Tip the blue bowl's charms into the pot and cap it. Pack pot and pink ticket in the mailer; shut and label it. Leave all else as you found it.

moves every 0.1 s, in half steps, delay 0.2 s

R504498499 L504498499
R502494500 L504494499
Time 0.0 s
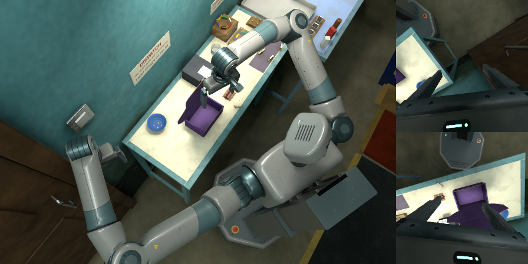C570 R528762382500600500414500448128e597709431 L422762307500600500414500448128e457709231

R502486500e498490498 L502484500e498488502
R502472500e496474499 L502470500e498472502
R504456499e498458500 L502454498e498456502
R504440497e498448498 L504440497e499444504
R504434499e498444498 L504434499e501440504
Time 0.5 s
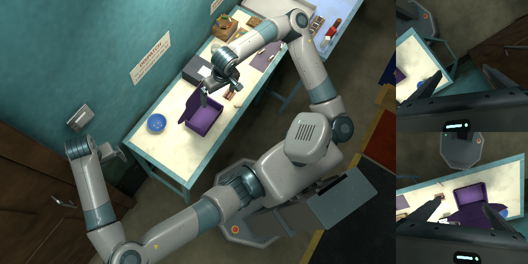C570 R528760383500600500414500448128e597708431 L422760307500600500414500448128e457708231

R504434499e497442496 L504432499e499440504
R504438499e498444498 L504436499e499442504
R502440500e498446498 L504440499e499444504
R502444500e496448499 L504444499e498446502
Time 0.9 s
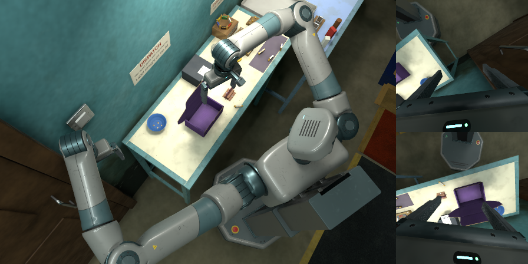C570 R528749382500600500414500448128e597696430 L422749307500600500415500448128e458696231

R502446500e496448499 L504444499e498446502
R504446499e496448501 L504444499e496446503
R504442499e498446500 L504442499e496444503
R504440499e498444500 L502440500e498442502
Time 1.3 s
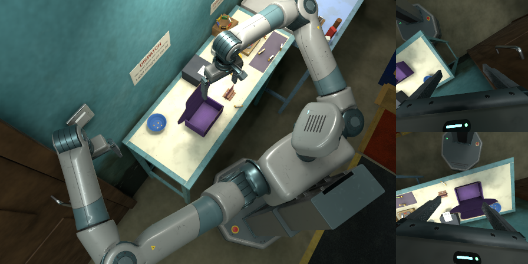C570 R528740383500600500414500448128e597687430 L422740307500600500414500448128e458687231

R504442499e498444498 L502440500e498442502
R504444499e496446499 L504442499e498444502
R504444499e496448499 L504444499e498446502
R504448499e496450501 L504448499e496450503
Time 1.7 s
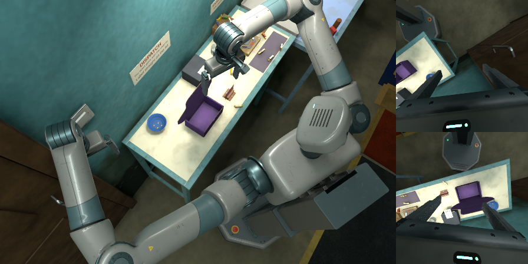C570 R528731383500600500414500448128e597678430 L422731307500600500414500448128e458678231

R504458497e496456503 L504458499e494456501
Le494472501
R502488500
R502496500
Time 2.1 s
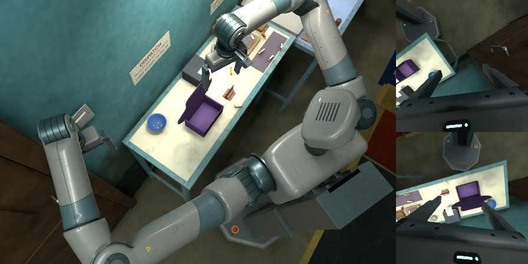C570 R528724382500600500414500448128e597672431 L422724307500600500414500448128e457672231

hold
hold
hold
R511498506500510500460
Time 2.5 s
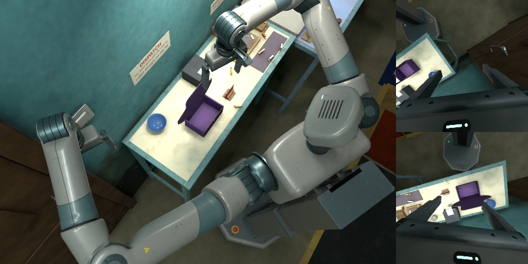C570 R528723382500600500414500448128e597670431 L422723307500600500414500448128e457670231

R520498516500520500460
R530500528500534500460
R539504539500542502480
R549512547500548502500 L504496499
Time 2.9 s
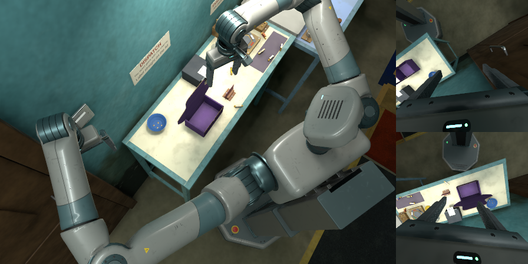C570 R530723384500600500411500454087e598670431 L422723307500600500414500448128e457670231

R557524556500550500500
R567544566500550500500
R575564574500550500500e591530542
R582578581500548500500
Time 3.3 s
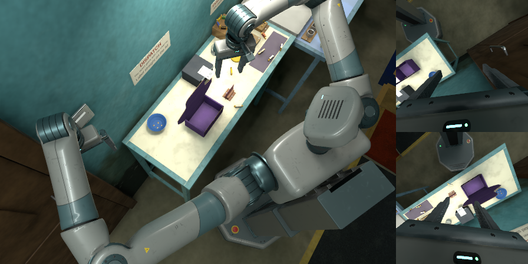C570 R538727393500600500402500482076e610671437 L422723307500600500414500448128e457670231

R585582584500546500500
R587584586500546500500
R586586586500546500500
R586588586502546500500
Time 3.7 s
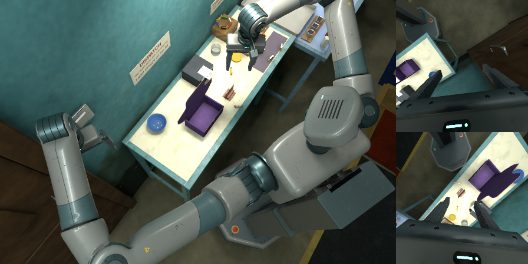C570 R551740407499600500400499508076e627678445 L422723307500600500414500448128e457670231

R586588586502544500500e605556521
R586586586502544500500
R585584582500544500500
R572570571500538500500
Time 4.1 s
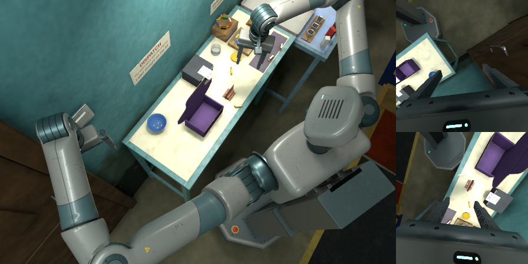C570 R564754421500600500406499533076e645688449 L422723307500600500414500448128e457670231

R559556555500530500500
R536534533
R520516516 L502498498
hold
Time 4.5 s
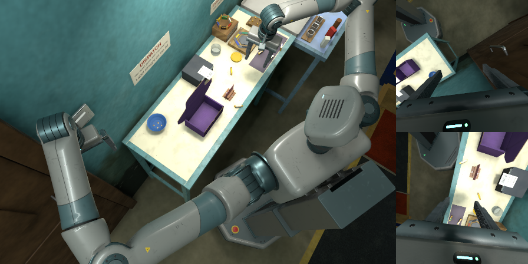C570 R574764430499600500413500549076e656694449 L422723307500600500414500448128e457670231

hold
hold
hold
hold
hold
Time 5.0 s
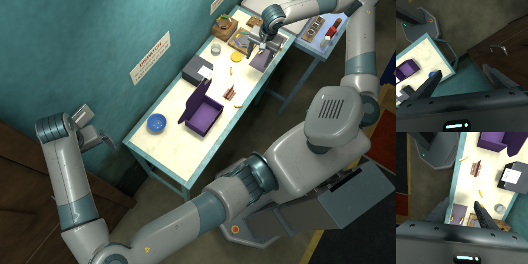C570 R575765432500600500414500551076e658696449 L422723307500600500414500448128e457670231

R504498499
R504496499500502500500
hold
R504498499
R504498499500500500500
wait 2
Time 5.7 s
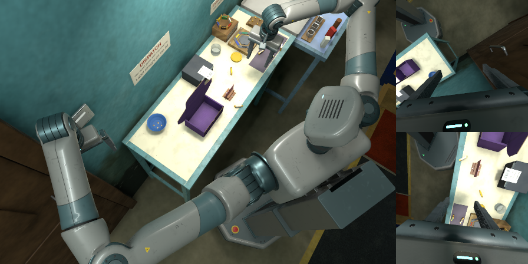C570 R575765432500600500414500551076e658696449 L422723307500600500414500448128e457670231

B499498504
B496493515
B492486530
B489478545
B486472558
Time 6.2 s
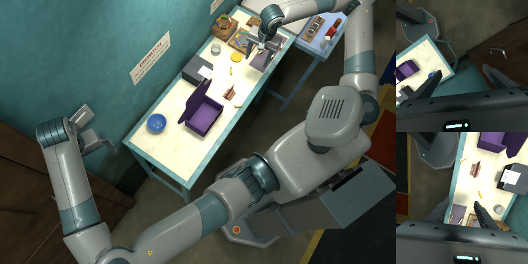C570 R573765431500600500413500549076e657696450 L423723302501600500416500446128e460670228

B484468567
B483466571
B483466571
B484468568
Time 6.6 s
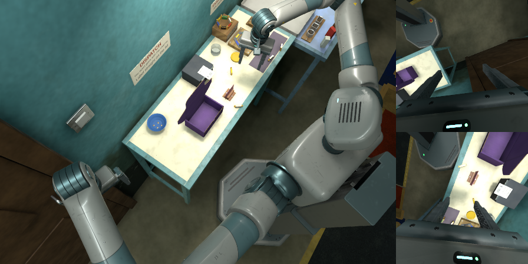C570 R564765425500600500406500533076e645696459 L439723272500600500427500432128e485670208

B486472561
B489477550
B491483536
R500500500 B495491520
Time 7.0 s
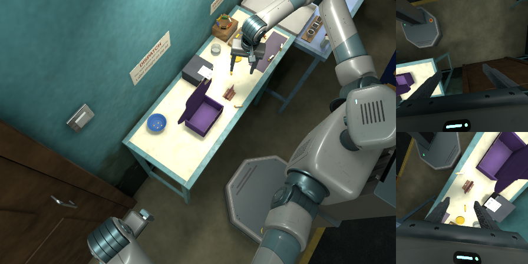C570 R555765417500600500401500513076e623696467 L464723242500600500442500418128e526670186

hold
hold
hold
hold
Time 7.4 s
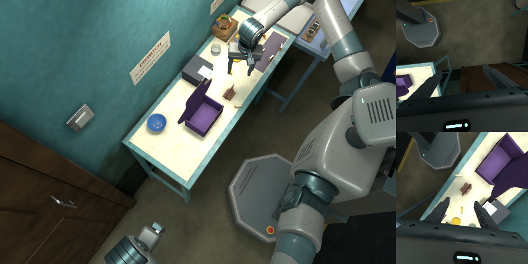C570 R553765416500600500400500509076e620696468 L468723237500600500445500416128e533670184

hold
hold
hold
hold
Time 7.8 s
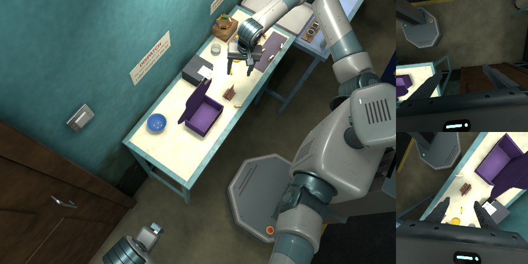C570 R553765416500600500400500509076e620696468 L468723237500600500445500416128e533670184

hold
hold
hold
hold
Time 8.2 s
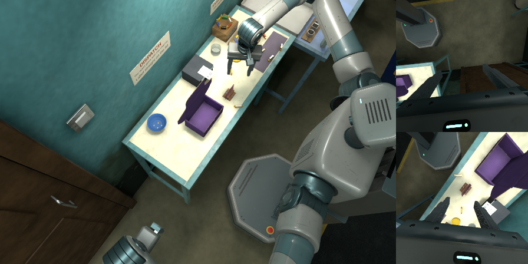C570 R553765416500600500400500509076e620696467 L468723237500600500445500416128e533670184

L504498499
L502502498498502502500
L499508496496504503500
L496512493495506505500
L494518491495510505500
L491522488493512508500
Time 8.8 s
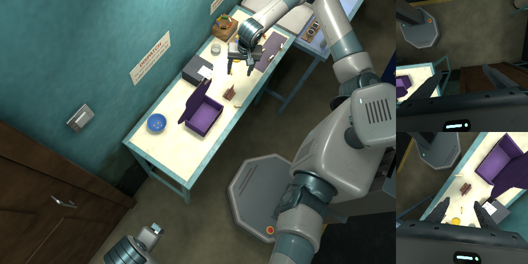C570 R553765416500600500400500509076e620696468 L468724237499600499444499417128e533671183

L489528486492516510500
L487534484488518513500
L483538485486520513500e490532492
L481540486485524515500e488536492
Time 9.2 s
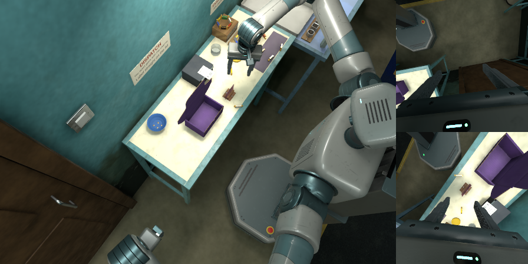C570 R553765416500600500400500509076e620696468 L466728235495600495439493421128e533673182

L477544488483528516500e488540490
L474544491483532518500e488542490
L471544496482534520500e488544490
L467544501480538523500e486552491
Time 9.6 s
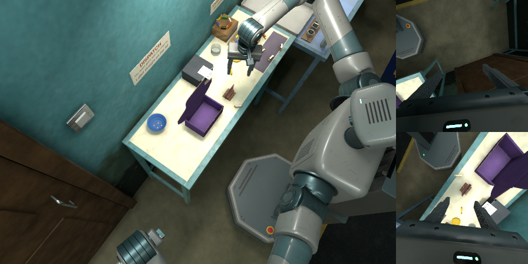C570 R553765416500600500400500509076e620696468 L461736232484598487428480433128e531681180

L467542509479542525500e484558491
L463540520479546527500e482560493
L461534531478548529500e482560493
L460528541478550533500e479564498
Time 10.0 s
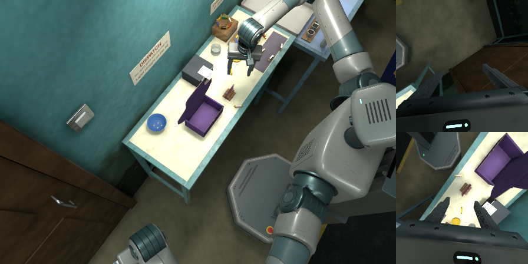C570 R553765416500600500400500509076e620696468 L456743232471594482420466451128e530687179

L460520553477552536500e476570501
L461510567478554539500e476570503
L464498581480554543500e477570505
L465486595483554546500e475570507
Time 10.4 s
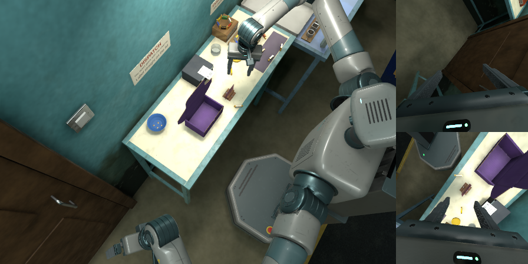C570 R553765416500600500400500509076e620696468 L448748241446583483419444484128e526699178

L465470607488552551500e474564512
L468454619495550556500e474556514
L468434629504548558500
L472412641513548563500
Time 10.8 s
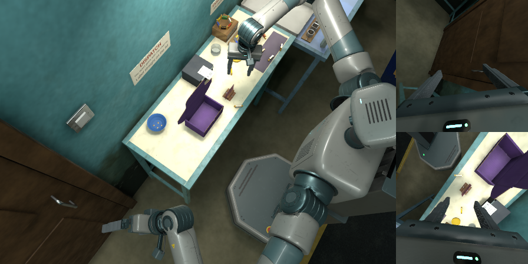C570 R553765416500600500400500509076e620696467 L442745257423564496436424510128e523709179

L476392650522550565500e479540515
Re498500498 L488374658528552566500e479530517
L503364663532558565500
L525356666532564563500
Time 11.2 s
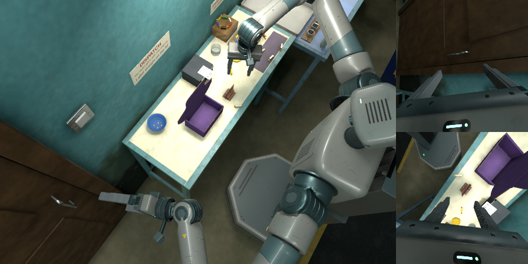C570 R553765416500600500400500509076e620695467 L437730280409534523469406515128e519716182

L549358667527570562500e477520517
L576374656518570557500e477514519
L598390647511572555500e478510521
L617412639503572553500e476508521
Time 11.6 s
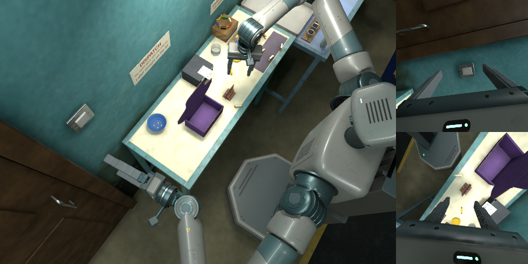C570 R553765416500600500400500509076e620695468 L441711303415501553502400506128e517718184

L633436629496572550500e476510521
L643462617488570550500e474506524
L648490604481568547500e476510523
L648516592473566547500e474504524
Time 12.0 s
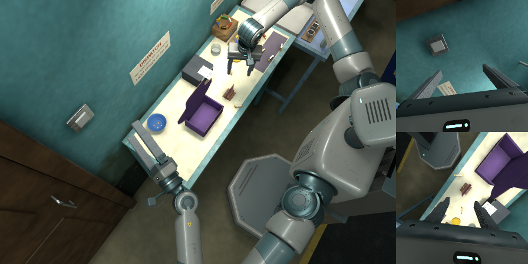C570 R553765416500600500400500509076e620696468 L459697325445479581532405497128e513720187

L643542578469564545500e473504528
L634564564462558545500e473502528
L623584552456554544500e472498530
L613602542450550545500e470500533
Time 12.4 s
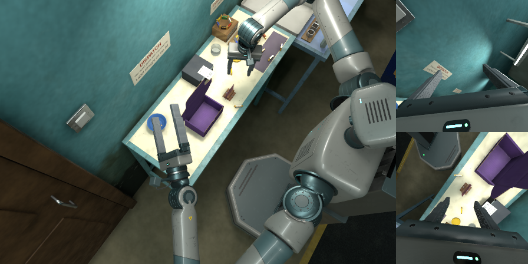C570 R553765416500600500400500509076e620696468 L482698339481481596553416494128e510720191

L593606525450544545500e472496530
L575610515450540545500
L556612503450534543500
L538610494452530543500
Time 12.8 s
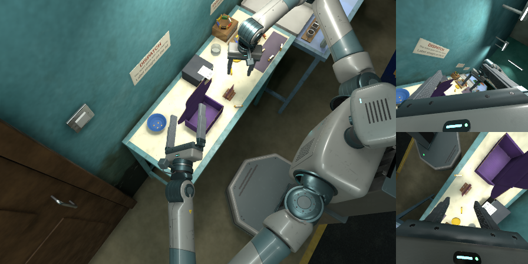C570 R553765416500600500400500509076e620696467 L499715346510506599572430497128e506720195

L520606488452524543500
L507598482454520542500
L494590479456516542500
L483580475459514539500
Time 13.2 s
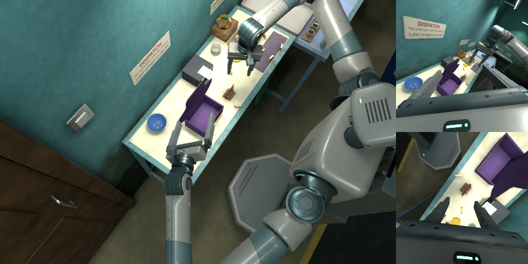C570 R553765416500600500400500509076e620696467 L505734345521539590588452501128e501719201

L474572473461512537500
L468560472463508536500
L464552473466506534500
L462544473470504531500
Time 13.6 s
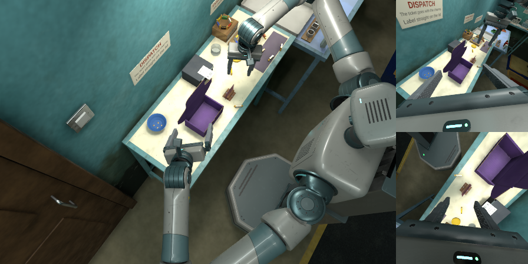C570 R553765416500600500400500509076e620696468 L501747341516562577596472502128e498718205

L462536475473502526500
L464528475474502524500
L467520478478500521500
L472516481481500518500
